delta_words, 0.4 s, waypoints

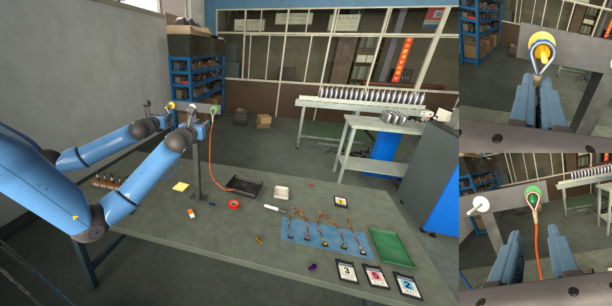R -102 277 857, 28 0 96, 96 0 -28, 32. L -286 294 1016, 27 -1 96, 96 0 -27, 9. Base. Camera 802, 1 43 90, 100 -3 0

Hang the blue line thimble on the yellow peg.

R right 0 tipaway 0 L right 3 down 3 away 14 tipaway 0 close 9 B500500500
